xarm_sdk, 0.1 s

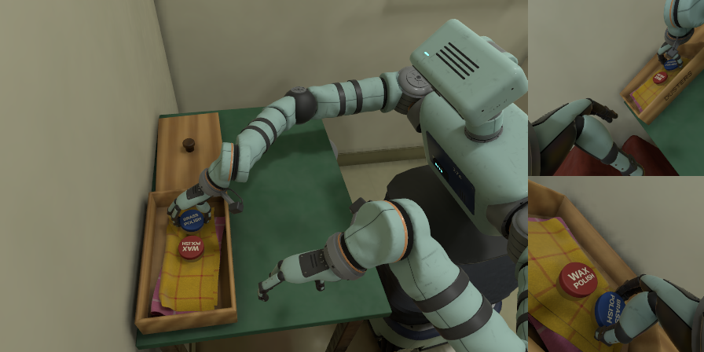R 787 -61 32, 7 -1 -100, 99 -12 7, 49, tips 13 8 105, 18 71 105, 3 70 105. L 636 212 175, 9 -1 -100, -99 12 -9, 78, tips 13 7 104, 18 -83 106, 3 -85 105. Base. Camera 742 437 723, -16 -64 -75, -97 25 0
right.set_servo_cartesian([787.0, -61.5, 32.4, 175.9, 0.2, 83.1])
right.set_gripper_position(520)
right.move_thumb(13.0, 8.3, 104.6)
right.move_index(17.9, 70.6, 105.4)
right.move_middle(3.2, 70.0, 105.1)
left.set_servo_cartesian([636.4, 211.8, 175.1, -174.9, -0.1, -96.9])
left.set_gripper_position(822)
left.move_thumb(12.5, 6.6, 104.4)
left.move_index(17.8, -82.7, 106.2)
left.move_middle(3.4, -85.2, 105.4)
base.move(0.0, 0.0, 0.0)

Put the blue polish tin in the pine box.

right.set_servo_cartesian([786.5, -61.3, 29.9, 175.9, 0.2, 83.1])
right.set_gripper_position(363)
right.move_thumb(13.2, 21.3, 103.6)
right.move_index(17.8, 62.1, 104.4)
right.move_middle(3.2, 65.9, 104.3)
left.set_servo_cartesian([636.4, 211.9, 175.0, -174.9, -0.1, -96.9])
left.set_gripper_position(823)
left.move_thumb(12.6, 6.2, 104.9)
left.move_index(17.8, -84.8, 105.3)
left.move_middle(3.4, -85.3, 105.4)
base.move(0.1, 0.2, 0.0)
